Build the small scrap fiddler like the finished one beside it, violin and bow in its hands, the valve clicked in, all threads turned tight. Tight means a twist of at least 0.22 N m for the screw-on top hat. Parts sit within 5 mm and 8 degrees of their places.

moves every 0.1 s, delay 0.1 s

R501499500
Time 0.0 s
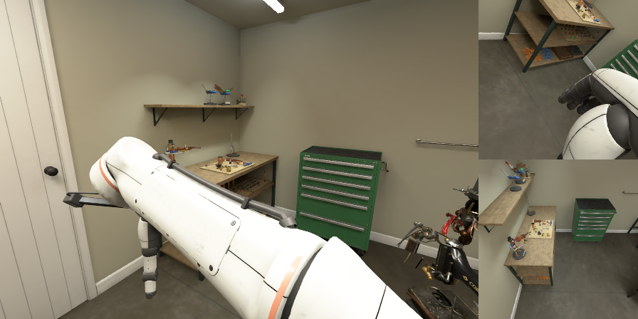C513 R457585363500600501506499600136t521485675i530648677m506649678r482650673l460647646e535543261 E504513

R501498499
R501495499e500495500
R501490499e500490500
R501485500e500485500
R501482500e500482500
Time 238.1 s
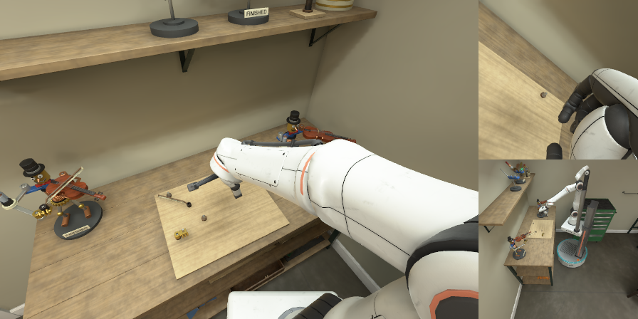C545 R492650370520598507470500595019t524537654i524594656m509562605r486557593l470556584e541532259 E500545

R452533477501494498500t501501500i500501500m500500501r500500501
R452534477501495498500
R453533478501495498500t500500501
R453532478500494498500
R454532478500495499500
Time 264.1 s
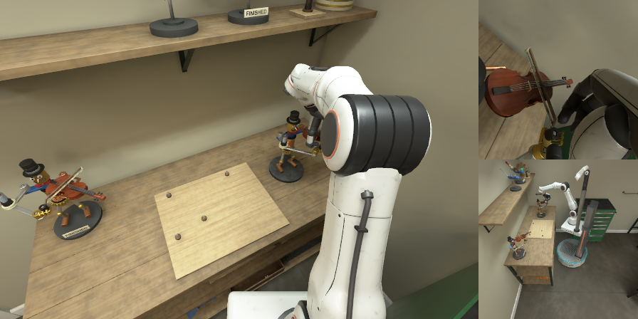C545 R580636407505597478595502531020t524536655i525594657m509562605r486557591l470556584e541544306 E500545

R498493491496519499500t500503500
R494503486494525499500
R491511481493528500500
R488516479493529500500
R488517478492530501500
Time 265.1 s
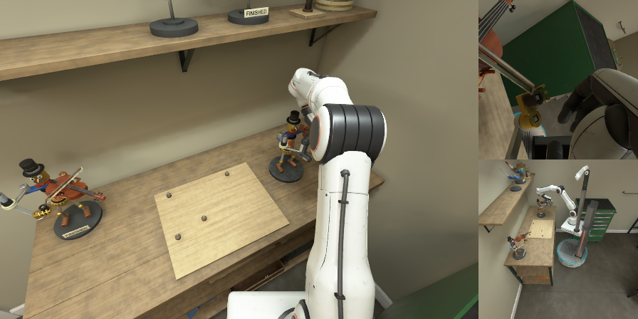C545 R569646388474591469579502439017t524540655i525594657m509562605r486557594l469556585e545558324 E500545

R490518479495530506500
R492517481495530506500
R493516484496529506500
R494516487497529507500
R495515490498529507500
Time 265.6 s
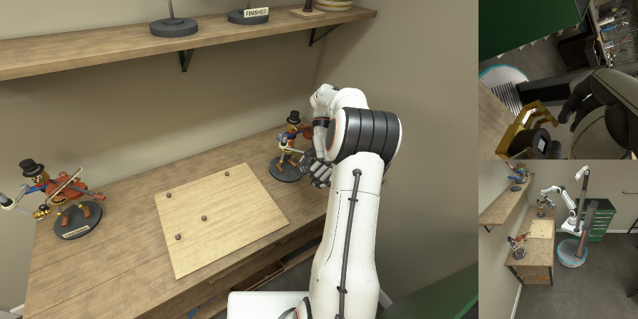C545 R562655380451586483535502407017t524540655i525594657m509562605r486557594l469556585e553561326 E500545

R497513494498529507500
R499512499499529507500
R503511505501529507500
R504511509501529507500
R504512511502530507500
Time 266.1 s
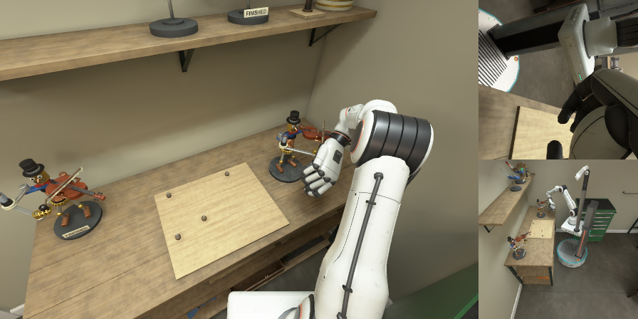C545 R561662381439578512481501402017t524540655i525594657m509562605r486557594l469556585e564561323 E500545

R503514511503530506500
R502516510504530505500
R501518510504530505500
R500520510505530505500
R499523510506530504500
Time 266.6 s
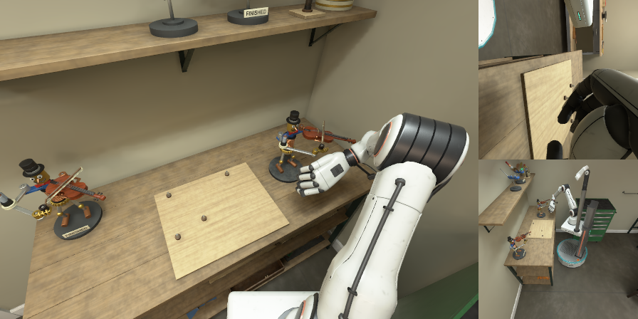C545 R562671390448571548432500426017t524540655i525594657m509562605r486557594l469556585e572560317 E500545

R498524509506529503500
R497525509507529503500
R496526509507529502500
R496526509506529502500
R497520506505523501500
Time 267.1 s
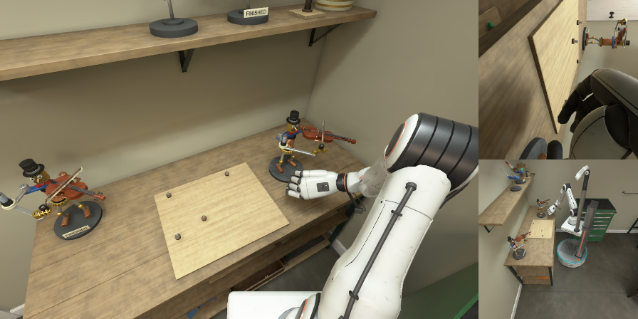C545 R562685399478561576404500472017t524540655i525594657m509562605r486557594l469556585e574557313 E500545

R498514503504516500500
R499508501502509499500
R500503499501504499500
hold
R500499499500500500500
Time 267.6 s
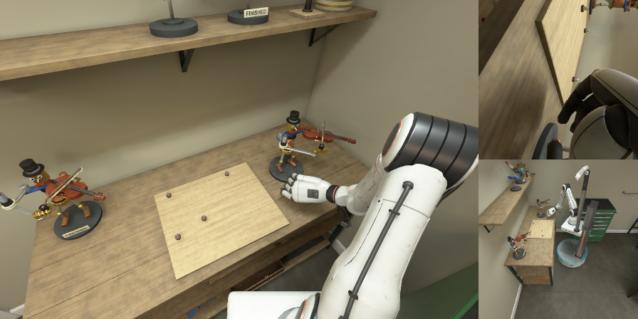C545 R562690401495558582400501493017t524540655i525594657m509562605r486557594l469556585e573557314 E500545

hold
Rt500497500i499503500
R499501502t499492501i498508501
R498503504t495487510i497513511
R498504506t496486517i497516520
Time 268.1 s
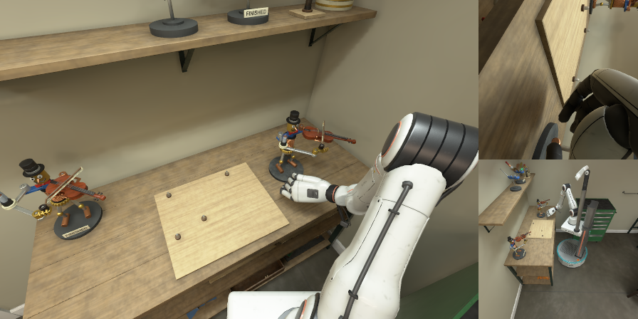C545 R562690402494558582400501493024t523535656i523599658m509562605r486557594l469556585e573557314 E500545

R498506507t499486518i499511517
R498506508t503492511
R498506508t502496504i501503502
R498506508t501499501i500503501
R498505508t500498501
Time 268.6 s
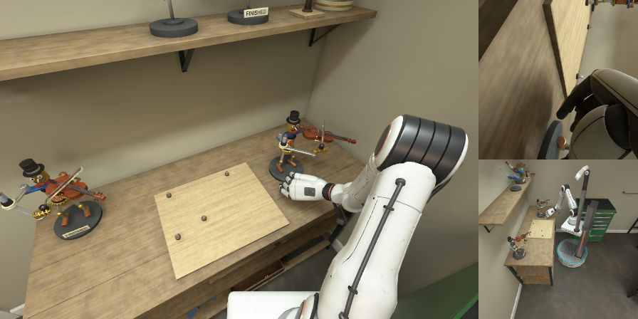C545 R561694406494558581400500493048t522519676i522614677m509562605r486557594l469556585e573561318 E500545

R499503507t499498501
R499503505
R499501505
R499500505
R499500504
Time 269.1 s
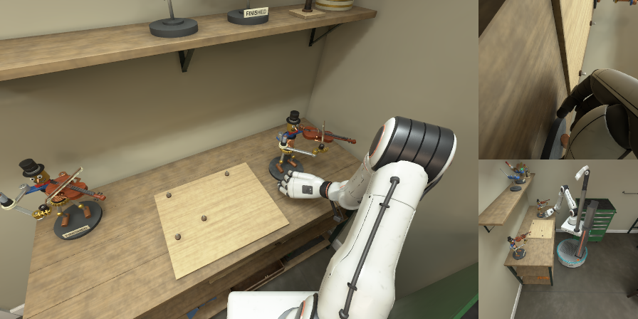C545 R561696410494558581400501493051t521517677i521616678m509562605r486557594l469556585e573564321 E500545

R499499503
R499499503
R499499503
R498499503
R498498504
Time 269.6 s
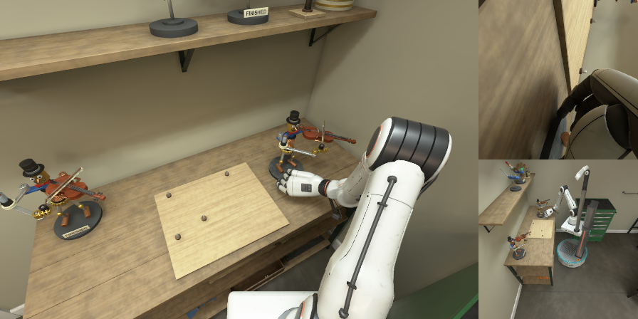C545 R560696412494558581400501493051t521517677i521616678m509562605r486557594l469556585e572565322 E500545

R499499505
R499499507
R498499509
R498499512
R499500514t498507500i500494500m500500499r500500499l501500499
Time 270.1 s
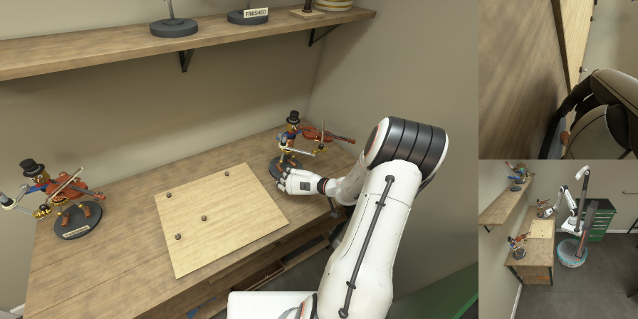C545 R559696415495558581400501493055t524513677i522618678m509562605r486557594l469556585e571565323 E500545

R499500514t498509500i500492500m500500497r500500497l501500497
R499500513m500500495r500500496l501500496
Rr500500496
Rm500500497r500501497l500501498
hold
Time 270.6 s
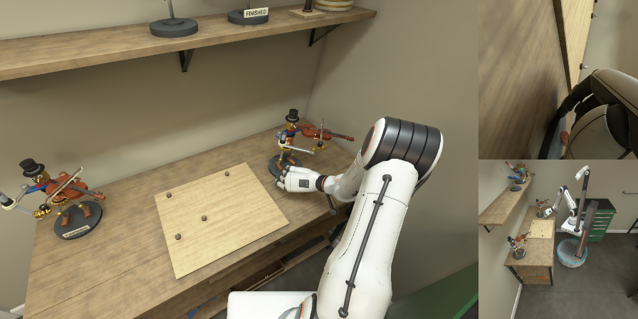C545 R559696417495558581400501493055t524513677i522618678m509562600r486557589l470556581e571566324 E500545

hold
R499500505
R499500507
R499500510
R498500513
R497500517
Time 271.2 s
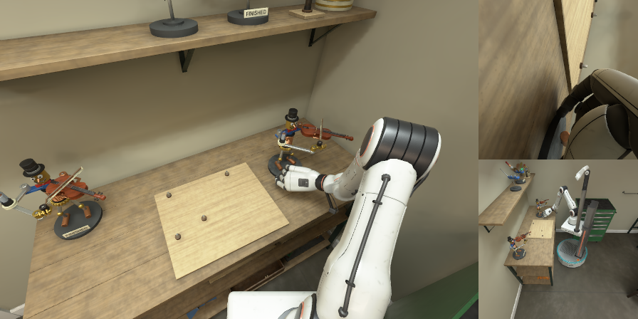C545 R559696419495558581400501493055t524513677i522617678m509562599r486558588l470557580e571566325 E500545

R497500520
R497501524
R497500523
R496500524
R495500526
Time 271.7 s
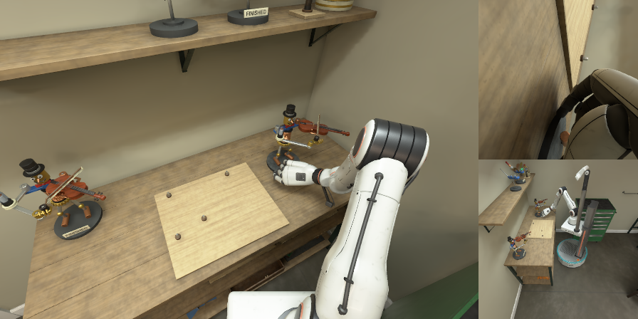C545 R557696427495558581400501493055t524513677i522617678m509562599r486558588l470557580e569569327 E500545

R495500527
R495500527
R496500527
R496500527
R496500527
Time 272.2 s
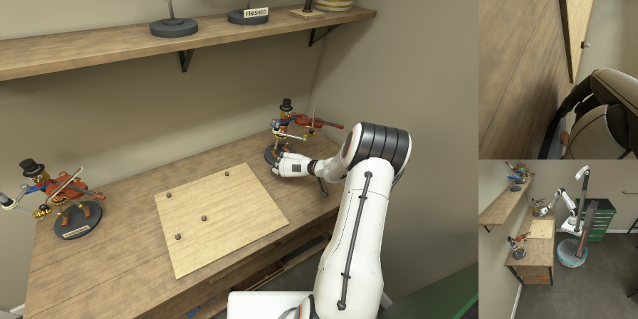C545 R556696439495558581400501493055t524513677i522617678m509562599r486558588l470557580e567574332 E500545

R495500527
R495500527
R495500527
R495500526
R495500525
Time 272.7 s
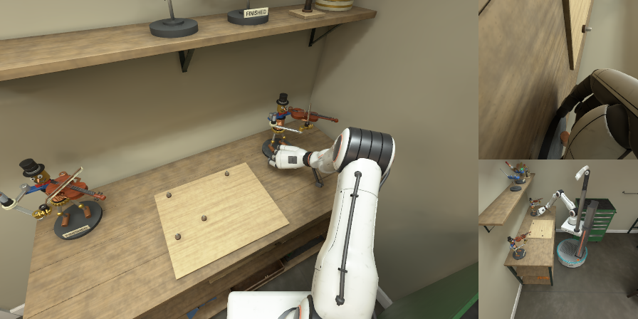C545 R553696452495558581400501493055t524513677i522617678m509562599r486558588l470557580e565580336 E500545

R496500523
R496500521
R497500519
R497500518
R497500516
